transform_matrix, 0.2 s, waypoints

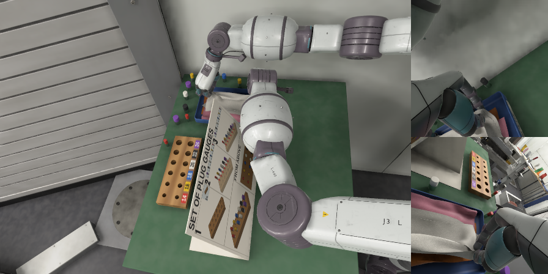R 925 -91 64, 19 -24 -95, 20 96 -20, 0, tips 22 50 151, 30 68 154, 6 66 153. L 744 -154 62, 17 1 -98, -47 88 -7, 0, tips 21 -49 151, 30 -68 153, 6 -67 153. Base. Camera 423 521 945, 38 -39 -84, -84 -52 -14
right matrix: -0.961 0.201 0.190 0.925 0.152 0.959 -0.240 -0.091 -0.231 -0.202 -0.952 0.064; gripper: 0.000; thumb: 0.022 0.050 0.151; index: 0.030 0.068 0.154; middle: 0.006 0.066 0.153
left matrix: -0.868 -0.466 0.173 0.744 -0.472 0.882 0.009 -0.154 -0.156 -0.074 -0.985 0.062; gripper: 0.000; thumb: 0.021 -0.049 0.151; index: 0.030 -0.068 0.153; middle: 0.006 -0.067 0.153
base: 0.000 0.000 0.000

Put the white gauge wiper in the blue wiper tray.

right matrix: -0.955 0.213 0.206 0.926 0.155 0.952 -0.266 -0.093 -0.253 -0.222 -0.942 0.056; thumb: 0.023 0.063 0.146; index: 0.030 0.058 0.150; middle: 0.007 0.065 0.152
left matrix: -0.867 -0.466 0.177 0.745 -0.473 0.881 0.001 -0.156 -0.156 -0.082 -0.984 0.054; thumb: 0.023 -0.062 0.147; index: 0.029 -0.058 0.150; middle: 0.006 -0.063 0.151
base: -0.001 0.000 0.000
